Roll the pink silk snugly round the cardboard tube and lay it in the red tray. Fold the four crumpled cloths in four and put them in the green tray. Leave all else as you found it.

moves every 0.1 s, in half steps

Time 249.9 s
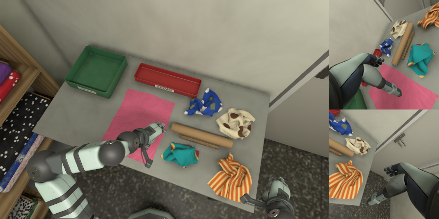C566 R582676256500600501567500574081t513490603i518589604m503590605r489590602e560622169 L490690304500600499432499426081t513510603i518411604m503411605r489410602e411649271

R501498496 L500498498
B500503503
B498511510
B497522519
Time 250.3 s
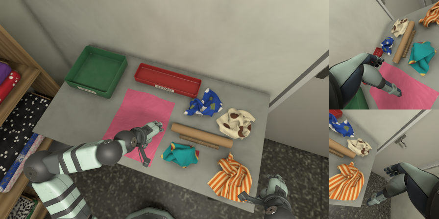C566 R581677258499600501566500575081t513490603i518589604m503590605r489590602e558622171 L488690305499600499433499425081t513510603i518411604m503411605r489410602e408649272

B495533528
R488498505 B493542536
L491502502 B492549543
B491554547
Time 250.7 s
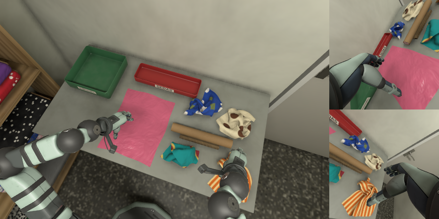C566 R550676282500600500556500583081t513490603i518589604m503590605r489590602e542622190 L452690317500600499443499418081t513510603i518411604m503411605r489410602e382649274

B490557550
B490557550
B490555549
B491552546
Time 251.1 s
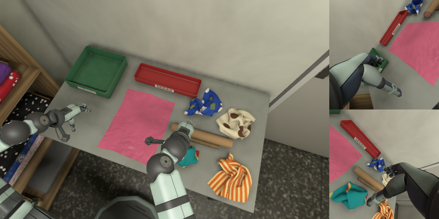C566 R508676306500600500543500590081t513490603i518589604m503590605r489590602e516622213 L406690325501600499457499410081t513510603i518411604m503411605r489410602e345649271

B492547541
B494539534
B496529526
L507496496 B497519517
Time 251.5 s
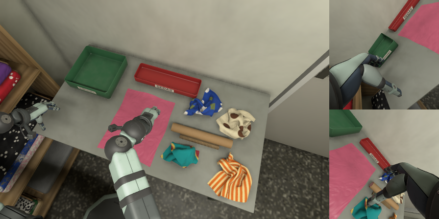C566 R483676317500600500535500594081t513490603i518589604m503590605r489590602e495622227 L379690326501600499465499406081t513510603i518411604m503411605r489410602e319648266

R507500496 B499508508
hold
hold
hold
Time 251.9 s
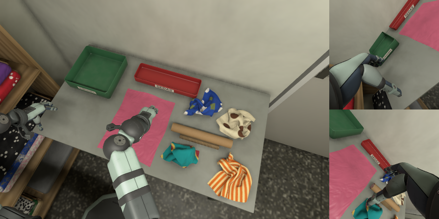C566 R481677318499600500534500594081t513490603i518589604m503590605r489590602e493622228 L377690326500600499466499406081t513510603i518411604m503411605r489410602e316648265

hold
hold
hold
hold
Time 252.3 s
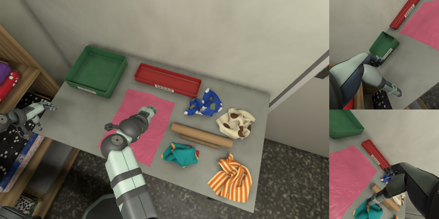C566 R480676318500600500533500594081t513490603i518589604m503590605r489590602e493622229 L376690326500600499466499406081t513510603i518411604m503411605r489410602e316649265

hold
hold
R513508497m500499500
R529518499t500501501i500499501m500498500r500498500
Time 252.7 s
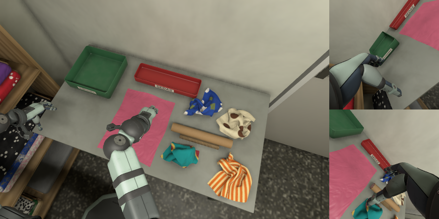C566 R481677318500600500533500594081t513490603i518589604m503589605r489590602e493623229 L376690326500600499466499406081t513510603i518411604m503411605r489410602e316649265

R548530500t500504501i500498501m500499500
R562538499t500501500i500499500m500499500r500499500
R566540500500498500500t500503501i500499500r500499500
R564540500t500507502i500496501m500497500r500498500
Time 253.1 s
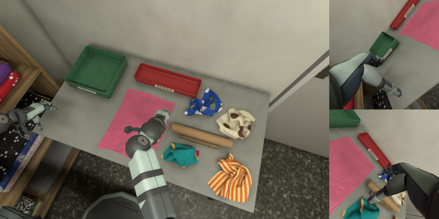C566 R495686319500600500533500595081t513493604i518586605m503588605r490588602e501626228 L376690326500600499466499406081t513510603i518411604m503411605r489410602e316649265

R562540499t500502501i500499501
R562540499t500504501i500495501r500497500
R564540500t500499499i500499500m500499500r500499500
R565540502500498500500t500501500i500501500m500499500r500497500
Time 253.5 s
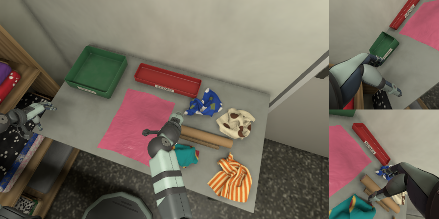C566 R509695319500600500532500595073t513497605i517580607m503585605r490585602e509631228 L376690326500600499466499406081t513510603i518411604m503411605r489410602e316649265

R564540502t500510501i500499500m500496500r500498500
R564540500t500501500i500504499m500497500r500497500
R564540500t500499499i500502499m500497500
R564540500t500497499m500498500r500498500
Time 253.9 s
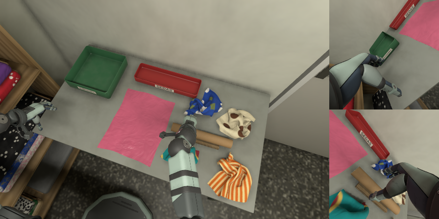C566 R523705320500600500532500595070t513499605i517582606m503582605r490582602e516637229 L376690326500600499466499406081t513510603i518411604m503411605r489410602e316649265

R562540501i500500499m500498500
R562540501500498500500t500501500i500498499m500498500r500498500
R558536500t500500499i500498500m500499500
R549532500t500506500m500498500r500498500
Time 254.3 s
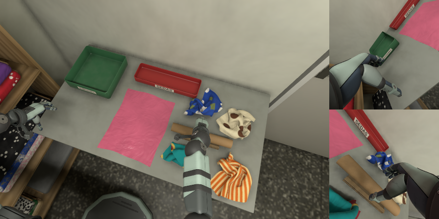C566 R536713321500600500531500595068t513499604i518581606m503580605r490580602e521644230 L376690326500600499466499406081t513510603i518411604m503411605r489410602e316649265

R537524499t500500499i500499500
R525516498t500504500i500498500
Rt500498500
R502500499
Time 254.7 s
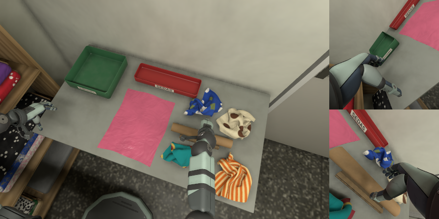C566 R541716321500600500531500595065t513501604i517579606m503579605r490579602e522647231 L376690326500600499466499406081t513510603i518411604m503411605r489410602e316649265

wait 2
R499498498
hold
R499502498t500502500i500501500
R499510498t500501500i500499500
R500518498i500501500r500499500e507516504
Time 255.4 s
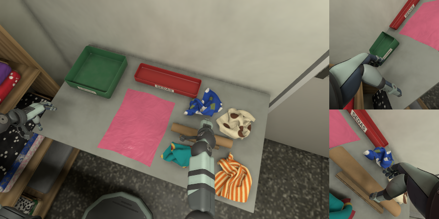C566 R541717321500600500531500595065t513501604i517579606m503579605r490579602e523647231 L376690326500600499466499406081t513510603i518411604m503411605r489410602e316649265

R501526496t500505500i500498500m500498500
R499532496t500502500i500500499r500499500
R499532498500498500500i500501500m500499500r500498500
R499532498t500506500i500497500m500498500r500497500
